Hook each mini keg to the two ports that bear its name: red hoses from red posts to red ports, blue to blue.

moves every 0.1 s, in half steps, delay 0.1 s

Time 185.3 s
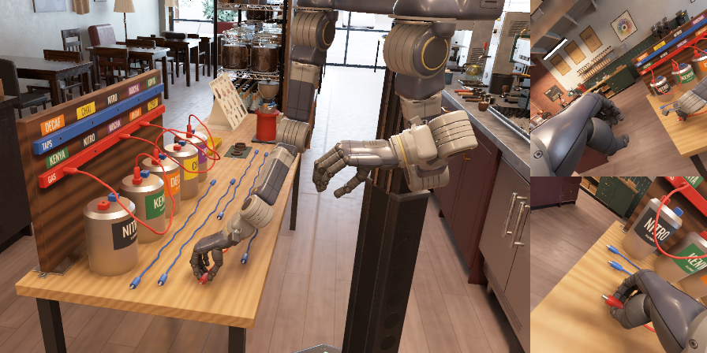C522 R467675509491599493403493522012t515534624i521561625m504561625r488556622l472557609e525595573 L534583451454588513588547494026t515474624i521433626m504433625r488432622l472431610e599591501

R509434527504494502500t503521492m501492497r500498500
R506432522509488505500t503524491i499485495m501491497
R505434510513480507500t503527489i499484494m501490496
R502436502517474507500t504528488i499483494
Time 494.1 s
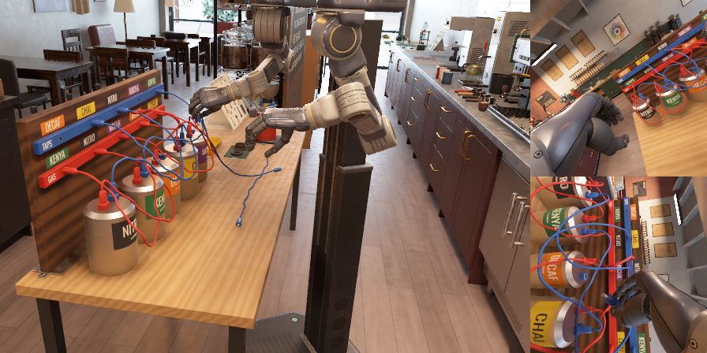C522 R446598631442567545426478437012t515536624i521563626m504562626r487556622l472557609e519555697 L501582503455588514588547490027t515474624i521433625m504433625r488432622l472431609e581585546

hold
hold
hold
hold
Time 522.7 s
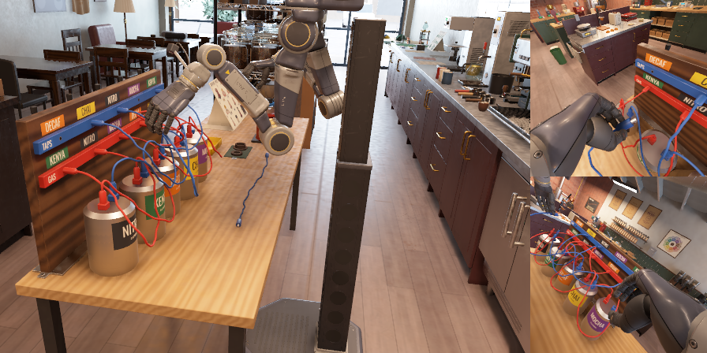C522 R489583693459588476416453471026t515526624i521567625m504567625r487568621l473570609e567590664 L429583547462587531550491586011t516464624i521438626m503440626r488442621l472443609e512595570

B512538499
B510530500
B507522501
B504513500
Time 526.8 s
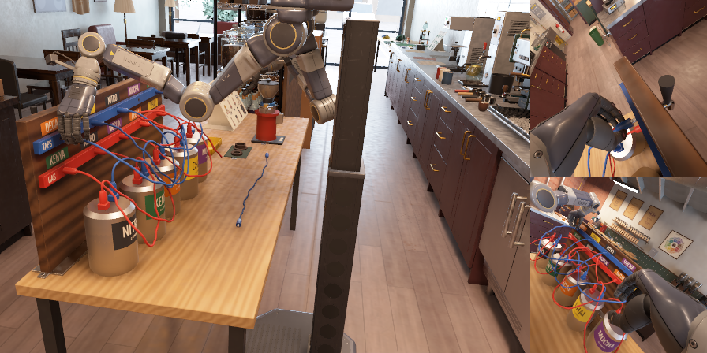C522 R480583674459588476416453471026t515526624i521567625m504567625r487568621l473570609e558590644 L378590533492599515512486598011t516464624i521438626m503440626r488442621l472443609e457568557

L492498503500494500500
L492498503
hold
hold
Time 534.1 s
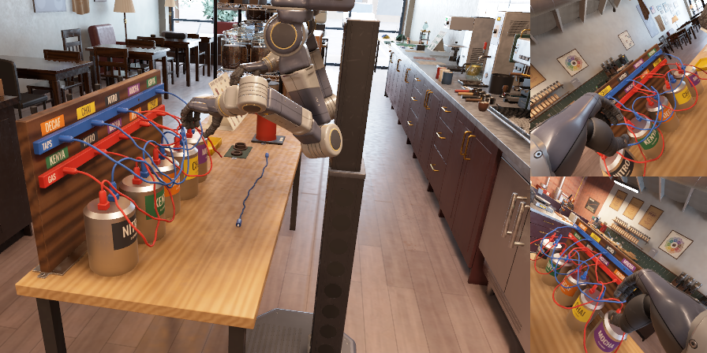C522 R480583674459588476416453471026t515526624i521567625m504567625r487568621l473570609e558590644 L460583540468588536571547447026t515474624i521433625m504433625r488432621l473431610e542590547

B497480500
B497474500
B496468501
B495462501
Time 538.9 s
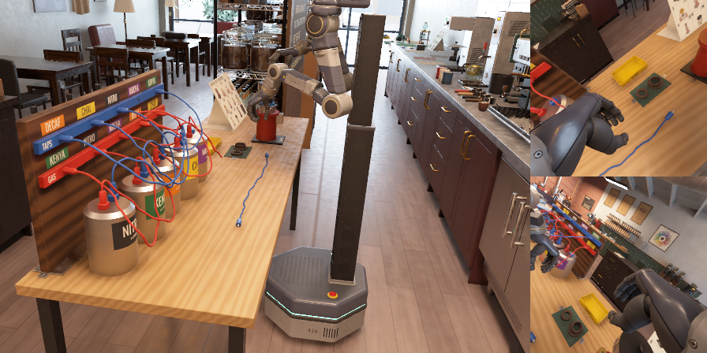C522 R518583810459588475417453471026t515526624i521567625m504567625r487568621l473570609e596590781 L501624734520597512593486466021t515471624i521435625m504435625r488435621l473433610e572592669

L519556571500480504500
L518554569503480506500
L520554568503482508500
L520554564501482506500
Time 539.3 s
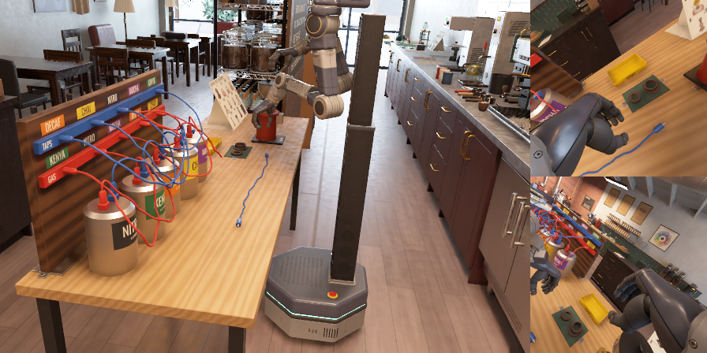C522 R518583810459588475417453471026t515526624i521567625m504567625r487568621l473570609e596590781 L504637751514598514597489480021t515471624i521435625m504435625r488435621l473433610e564594671

L520554560499480506500
L517560555497480510500
L516568549495482512500
L513574531495486512500
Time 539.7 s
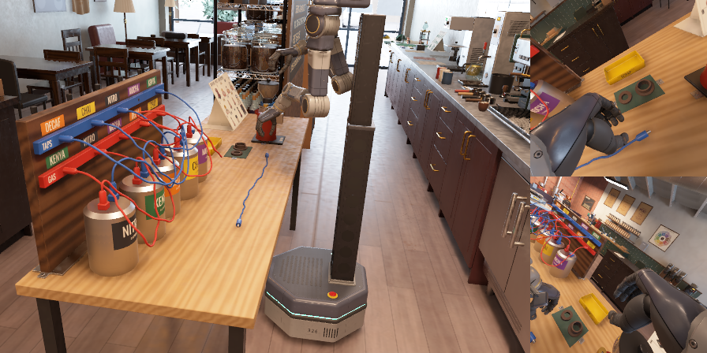C522 R518583810459588475417453471026t515526624i521567625m504567625r487568621l473570609e596590781 L508652766504599513600496495021t515471624i521435625m504435625r488435621l473433610e553596679

L509576511493488515500
L506560499495492512500
L504536498499496508500
L504518496498498504500
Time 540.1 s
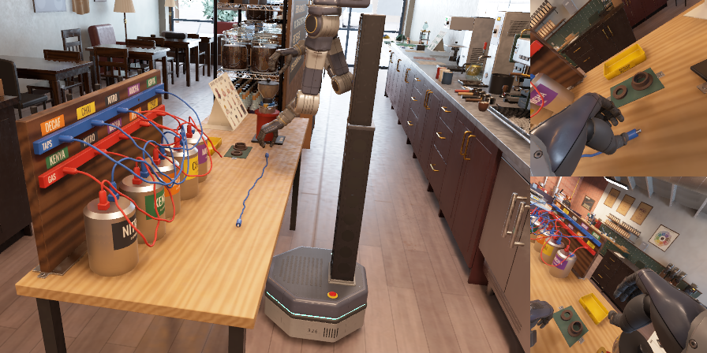C522 R518583810459588475417453471026t515526624i521567625m504567625r487568621l473570609e596590781 L509666769494599509600506503021t515471624i521435625m504435625r488435621l473433610e545595689

hold
hold
L500498498
hold
hold
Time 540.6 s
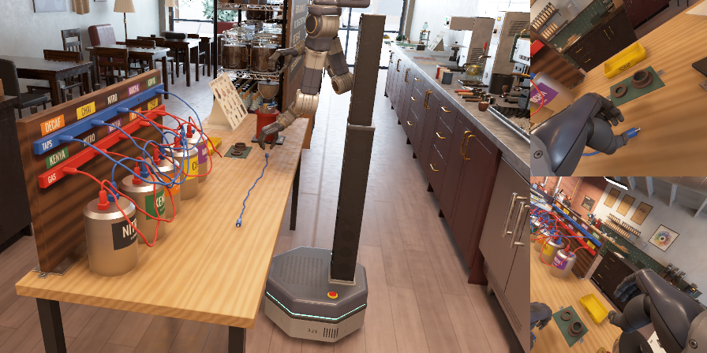C522 R518583810459588475417453471026t515526624i521567625m504567625r487568621l473570609e596590781 L510668769492599508600507503021t515471624i521435625m504435625r488435621l473433610e545595690

hold
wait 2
L503516488502506500500
L502532480502512500500
L503532486
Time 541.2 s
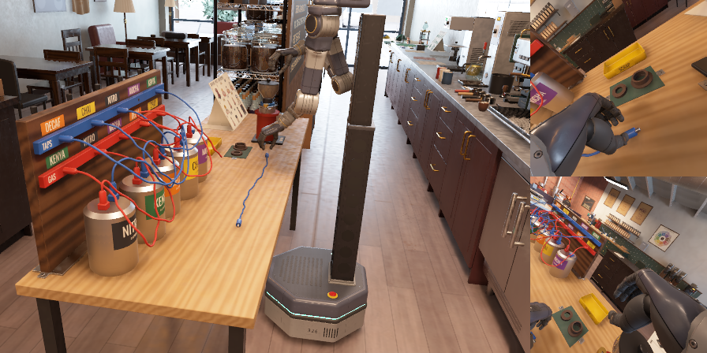C522 R518583810459588475417453471026t515526624i521567625m504567625r487568621l473570609e596590781 L510669768493599509600507502021t515471624i521435625m504435625r488435621l473433610e545595689

L501526494500504500500
L500522498
L500520500
L502518500
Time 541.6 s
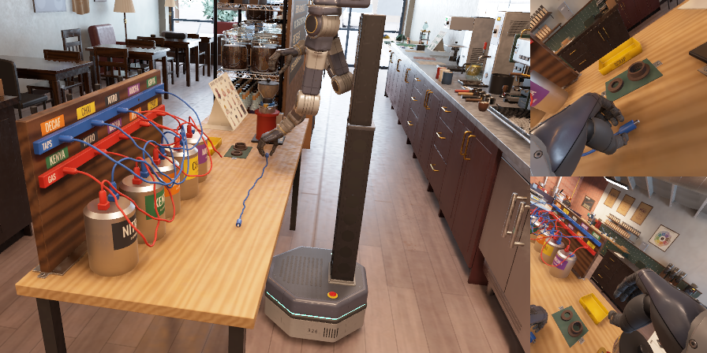C522 R518583810459588475417453471026t515526624i521567625m504567625r487568621l473570609e596590781 L510676766493599509600507497021t515471624i521435625m504435625r488435621l473433610e545595689

L502514500
L502508498
hold
Lt501495500i500505500m500505500r500505500l500505500
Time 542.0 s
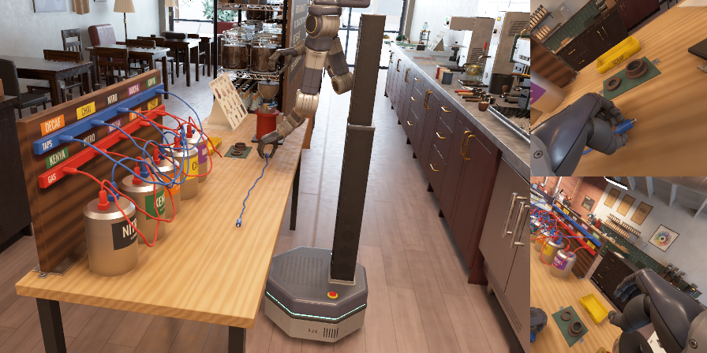C522 R518583810459588475417453471026t515526624i521567625m504567625r487568621l473570609e596590781 L510678767493599510600507497021t514471624i521435625m504435625r488435621l473433610e544595690

hold
Li500505500m500505500r500505500l500506500
Lt501499500i500501500m500505500r500505500l500506500
Lt502494498i500503499m500501499r500505500
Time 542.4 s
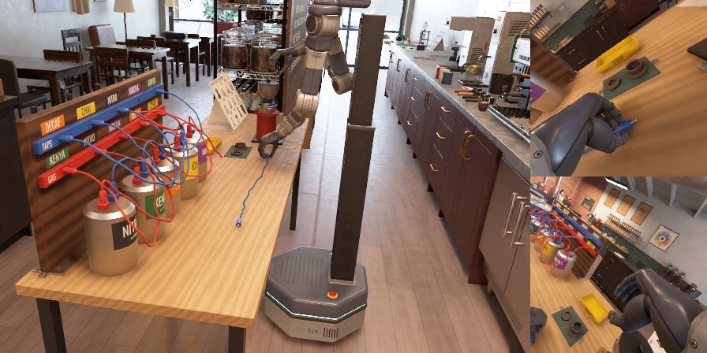C522 R518583810459588475417453471026t515526624i521567625m504567625r487568621l473570609e596590780 L510678767494599510600507497016t514470625i521439626m504439625r488439621l473437610e545595690

Lt503483495i499508497m500503498
Lt504472490i499513495m500505497
Lt504470488i499515494m500507497
Lr500501500l500501500
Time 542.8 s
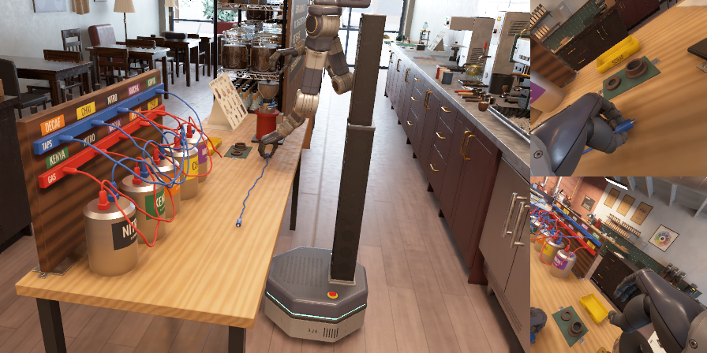C522 R518583810459588475417453471026t515526624i521567625m504567625r487568621l473570609e596590781 L510678767494599510600507497012t514467624i521440625m504440625r488444622l473442610e545595690

Li500516494m501508497
Lt504472488r500502500
Ll500501500
hold
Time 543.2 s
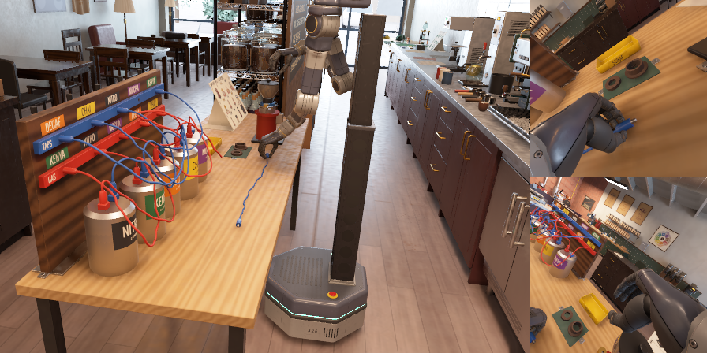C522 R518583810459588475417453471026t515526624i521567625m504567625r487568621l473570609e596590781 L510678767494599510600507497011t515466624i521440625m504440625r488444622l473443610e545595690

L500496496
L500480496
L499460492
L500446480
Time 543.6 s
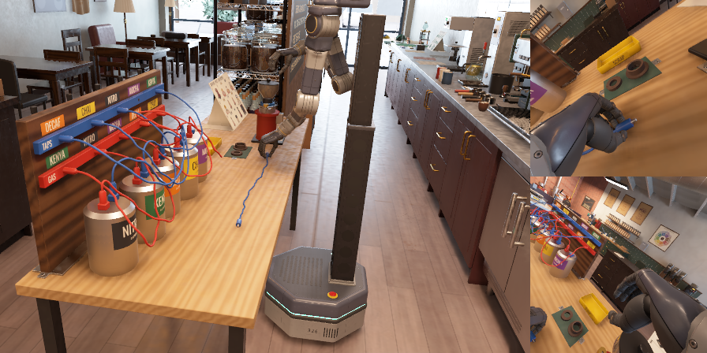C522 R518583810459588475417453471026t515526624i521567625m504567625r487568621l473570609e596590781 L510677766494599509600507497011t515466624i522440625m504440625r488444622l473444610e545595689

L499438468496498500500
L498432460492500503500
L494428454484502505500
L489424447474502506500
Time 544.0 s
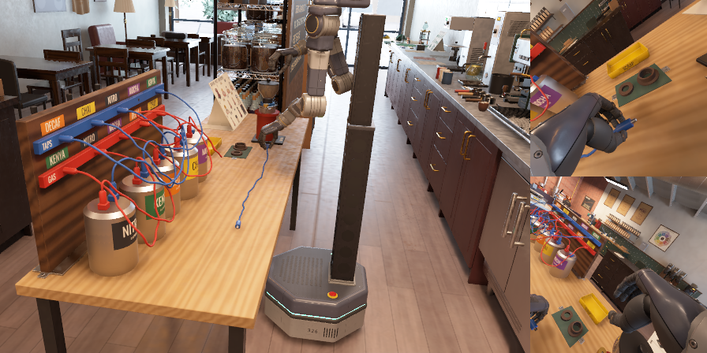C522 R518583810459588475417453471026t515526624i521567625m504567625r487568621l473570609e596590781 L509663760493600506600507497011t515466624i522440625m504440625r488444622l473444610e552596680

L485422441468504507500
L482424439465506507500
L480424440464506505500
L478422438464506505500
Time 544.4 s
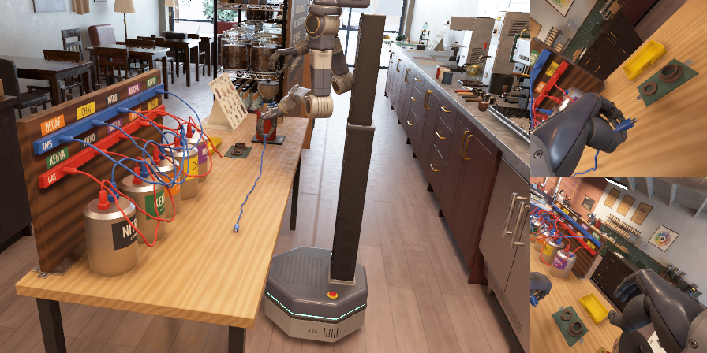C522 R518583810459588475417453471026t515526624i521567625m504567625r487568621l473570609e596590781 L506646747488598484599511492011t515466624i522439625m504440625r488444622l473444610e556595675

L480424436464508503500
L482426437464508503500
L480426438464510503500
L480428440464512503500
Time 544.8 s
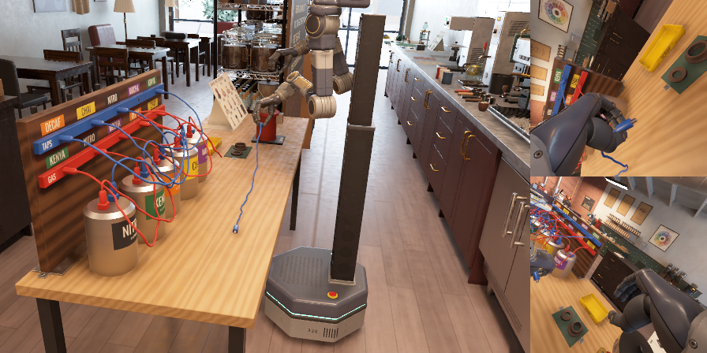C522 R518583810459588475417453471026t515526624i521567625m504567625r487568621l473570609e596590781 L501628732483590460598511483011t515466624i522439625m504440625r488444622l473444610e558595674

L469434443466512503500
L449444446468514503500
L430454454472514505500
L416466463474514506500
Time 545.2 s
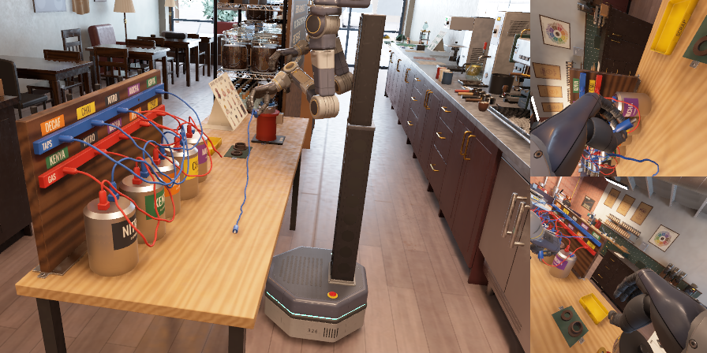C522 R518583810459588475417453471026t515526624i521567625m504567625r487568621l473570609e596590781 L493613719477577440596507472011t515466624i522439625m504440625r488444623l473444610e560595673

L409472468476516506500
L405476471480518506500
L405478471483520508500
L407478470481520508500
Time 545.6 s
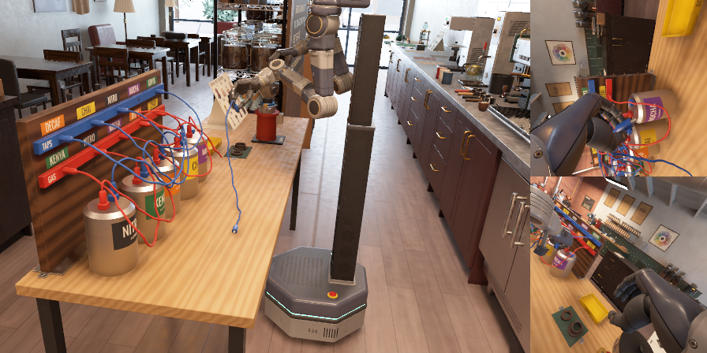C522 R518583810459588475417453471026t515526624i521567625m504567625r487568621l473570609e596590781 L472606711467564431591504460011t515466624i522439625m504440625r488444623l473444610e559595677

L405478471483522508500
L403480471485522507500
L405490473483520510500
L407504474481518512500
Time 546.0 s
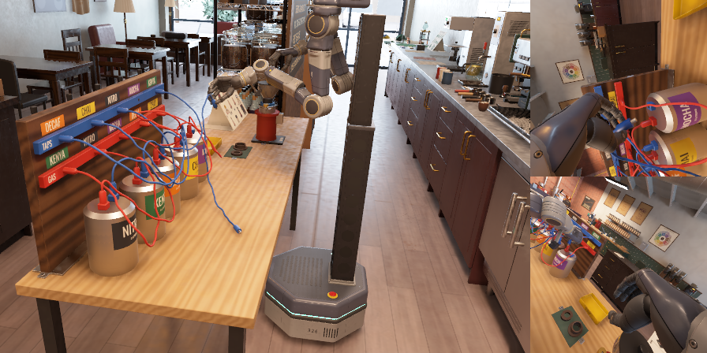C522 R518583810459588475417453471026t515526624i521567625m504567625r487568621l473570609e596590781 L450601704453553429584502446011t515466624i522439625m504440625r488444623l473444610e554596681

L422526479481514512500
L447548487481508514500
L469554493483504514500
L484542497489504509500
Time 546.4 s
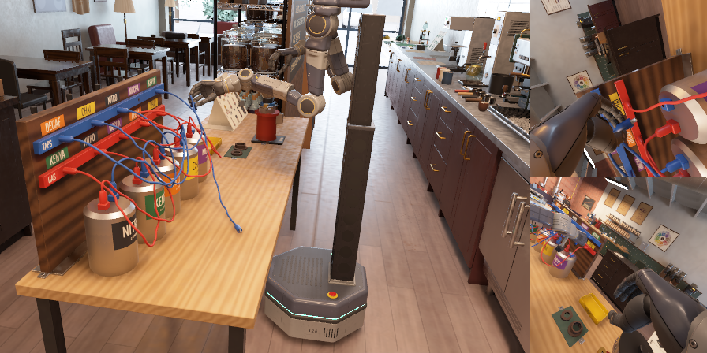C522 R517583810459588475417453471026t515526624i521567625m504567625r487568621l473570609e596590781 L432605699443537427579500439011t515466624i522439625m504440625r488444622l473444610e549596684

L492524499494504505500
L498510500
hold
hold
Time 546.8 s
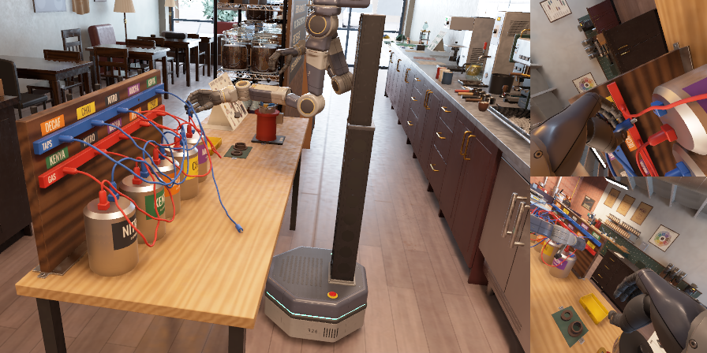C522 R518583810459588475417453471026t515526624i521567625m504567625r487568621l473570609e596590780 L429611699440530426578500437011t515466624i522439625m504440625r488444622l473444610e549596684

L505518489
L510534479
L509536483
L503530494
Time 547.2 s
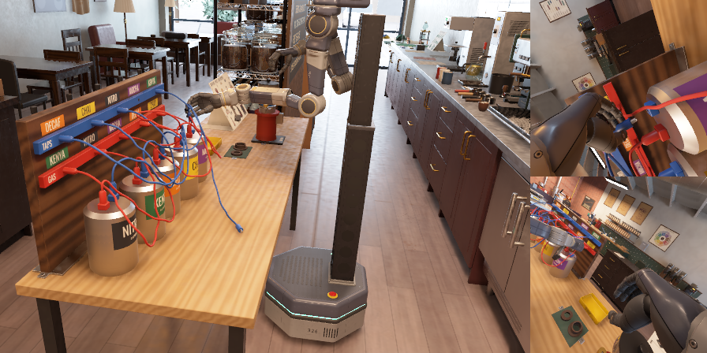C522 R517583810459588475417453471026t515526624i521567625m504567625r487568621l473570609e596590780 L430615697440530426578500437011t515466624i522439625m504440625r488444622l473444610e550596684

L500518502
L499508508
L498504520
L497502532
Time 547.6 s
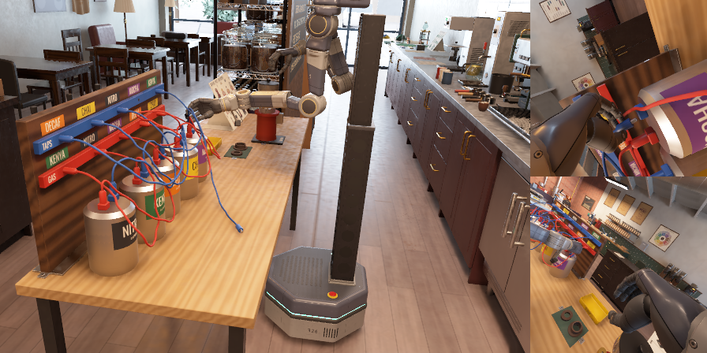C522 R518583810459588475417453471026t515526624i521567625m504567625r487568621l473570609e596590781 L430620696440530426578500437011t515466624i522439625m504440625r488444622l473444610e550596684

L495500537
L497502532
L499504532
L501506530
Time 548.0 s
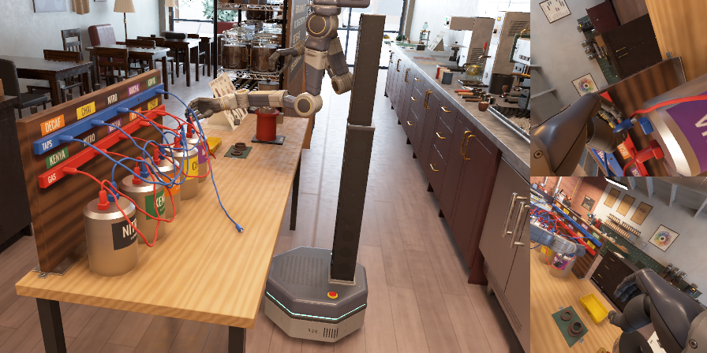C522 R517583810459588475417453471026t515526624i521567625m504567625r487568621l473570609e596590780 L428620703440530426578500437011t515466624i522439625m504440625r488444622l473444610e546595686

L502502518
L503492508
L503474494
L504458480
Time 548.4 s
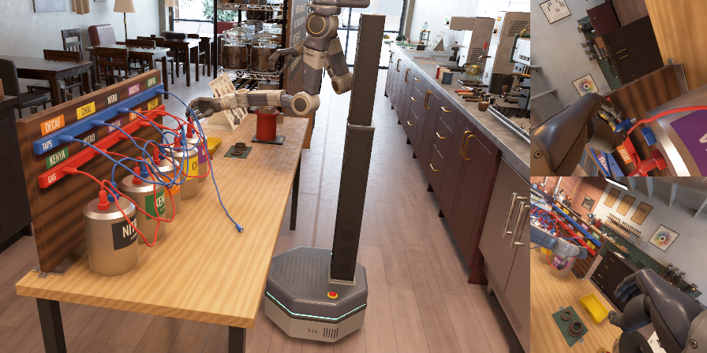C522 R517583810459588475417453471026t515526624i521567625m504567625r487568621l473570609e596590780 L428621709440530426578500437011t515466624i522439625m504440625r488444622l473444610e544595687

L505458465
L504464457
L505476461
L503490470
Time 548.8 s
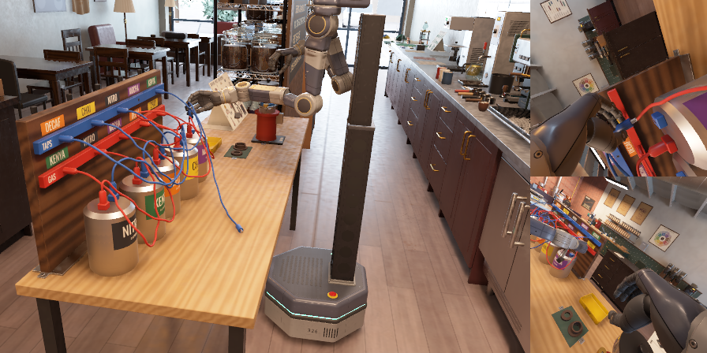C522 R518583810459588475417453471026t515526624i521567625m504567625r487568621l473570609e596590780 L429612703440530426577500437011t515466624i522439625m504440625r488444622l473444610e547596685

L503498484
hold
L502498500
hold
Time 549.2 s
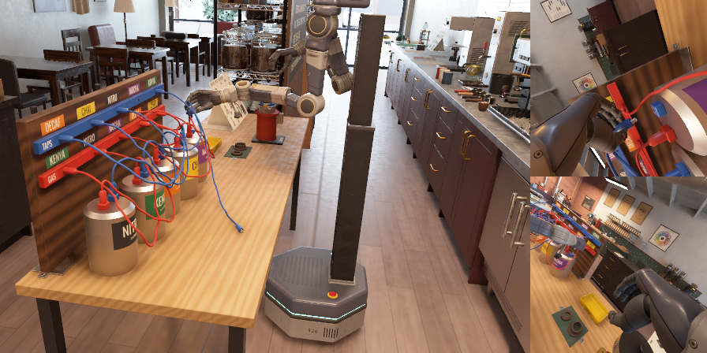C522 R517583810459588475417453471026t515526624i521567625m504567625r487568621l473570609e596590781 L429611699440530426577500437011t515466624i522439625m504440625r488444622l473444610e549596684

hold
L476484474498498500500
L449474448
L438496441
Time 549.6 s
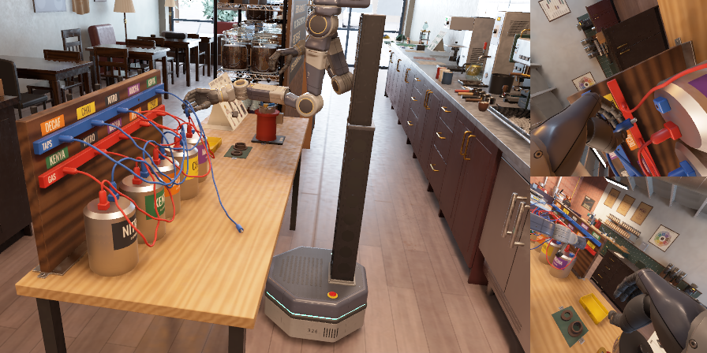C522 R518583810459588475417453471026t515526624i521567625m504567625r487568621l473570609e596590780 L425609695440529425578500438011t515466624i522439625m504440625r488444622l473444610e547596685

L443518445e467496515
L467516465
L493506489500502502500
hold
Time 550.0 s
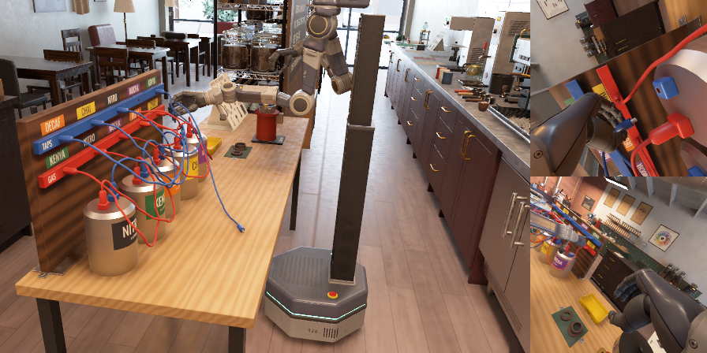C522 R517583810459588475417453471026t515526624i521567625m504567625r487568621l473570609e596590781 L415611686440529425578500437011t515466624i522439626m504440625r488445622l473444610e541595688

hold
L502498498
hold
hold
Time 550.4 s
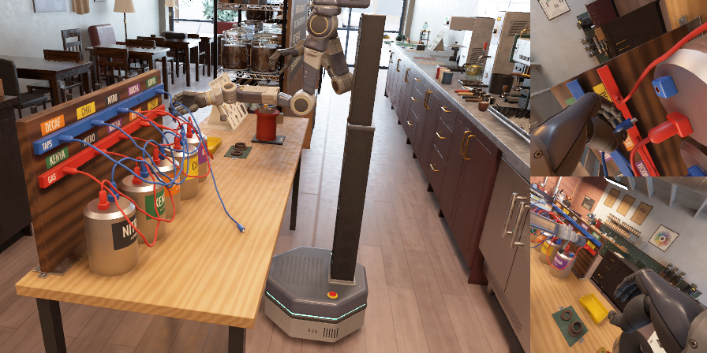C522 R518583810459588475417453471026t515526624i521567625m504567625r487568621l473570609e596590780 L415611686440529426578500437011t515466624i522439626m504440625r488445622l473444610e541595688

L500500498
hold
hold
L528484522
L557474547500500498500
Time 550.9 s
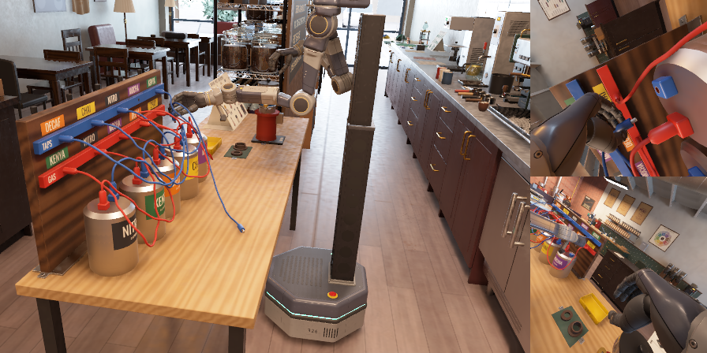C522 R518583810459588475417453471026t515526624i521567625m504567625r487568621l473570609e596590781 L415611686440529426578500437011t515466624i522439626m504440625r488445622l473444610e541595688

L566494558
L561516555
L539516535
hold
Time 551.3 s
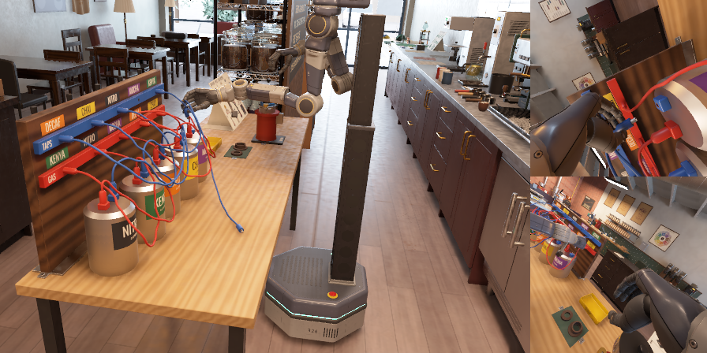C522 R518583810459588475417453471026t515526624i521567625m504567625r487568621l473570609e596590781 L428610697440529426578500437011t515466624i522439626m504440625r488445622l473444610e548596685

hold
hold
hold
L476484474502500500500
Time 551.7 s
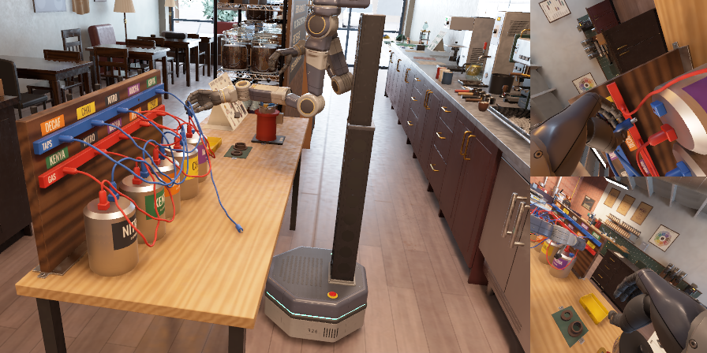C522 R517583810460588475417453471026t515526624i521567625m504567625r487568621l473570609e596590781 L429611699440529426578499437011t515466624i522439626m504440625r488445622l473444610e549596685

L449474448
L438494439
L443520445
L467518465
